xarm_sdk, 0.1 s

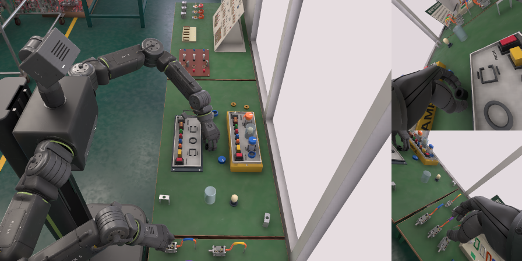R 389 -366 191, 0 0 -100, 97 25 0, 28, tips 12 19 104, 20 59 106, 5 60 105, -8 34 55, -18 33 50. L 547 140 21, 0 0 -100, -50 87 0, 34, tips 13 -16 104, 20 -62 105, 5 -63 105, -8 -34 55, -18 -33 50. Base. Camera 494 -762 1090, 0 68 -74, 100 1 1
right.set_servo_cartesian([388.7, -365.9, 190.9, -180.0, -0.2, 104.3])
right.set_gripper_position(298)
right.move_thumb(12.3, 18.7, 104.3)
right.move_index(20.3, 59.4, 105.6)
right.move_middle(5.0, 59.8, 104.9)
right.move_ring(-8.4, 34.2, 55.3)
right.move_little(-18.2, 32.6, 50.2)
left.set_servo_cartesian([546.5, 139.9, 21.2, -180.0, -0.3, -150.1])
left.set_gripper_position(363)
left.move_thumb(12.7, -15.7, 104.4)
left.move_index(20.1, -62.1, 105.3)
left.move_middle(5.3, -63.3, 104.7)
left.move_ring(-8.0, -33.5, 55.1)
left.move_little(-18.2, -33.0, 50.2)
base.move(0.0, 0.0, 0.0)

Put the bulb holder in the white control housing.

right.set_servo_cartesian([388.6, -365.8, 191.0, -180.0, -0.3, 104.3])
right.set_gripper_position(302)
right.move_thumb(12.2, 18.7, 104.2)
right.move_index(20.3, 59.5, 105.5)
right.move_middle(4.9, 59.4, 104.9)
right.move_ring(-8.5, 34.1, 55.0)
right.move_little(-17.9, 33.1, 49.9)
left.set_servo_cartesian([546.6, 140.0, 21.2, -180.0, -0.3, -150.1])
left.set_gripper_position(286)
left.move_thumb(12.7, -19.7, 104.4)
left.move_index(20.1, -57.1, 105.3)
left.move_middle(5.3, -59.3, 104.7)
left.move_ring(-8.1, -34.1, 54.3)
left.move_little(-18.0, -33.0, 49.9)
